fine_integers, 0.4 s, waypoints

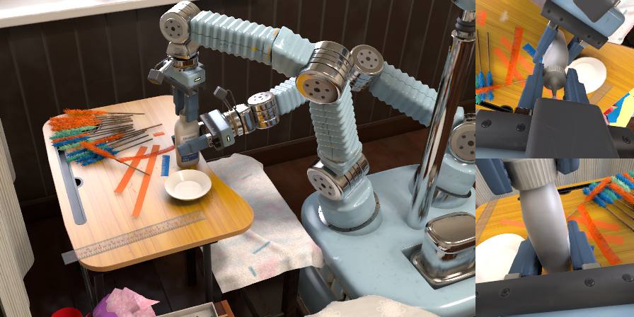R 213 558 62, -1 98 -21, 100 1 0, 34. L 213 540 150, -1 -1 -100, -94 -33 1, 29. Camera -909 877 894, 74 -31 -60, -38 -93 1
21318,55849,6243,-13557,-13712,-10960,3435,21301,53979,14985,25540,-18146,-1,2911

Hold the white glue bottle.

21337,55847,6281,-13687,-13628,-11039,3025,21258,54073,15111,31299,-2822,-16,1954
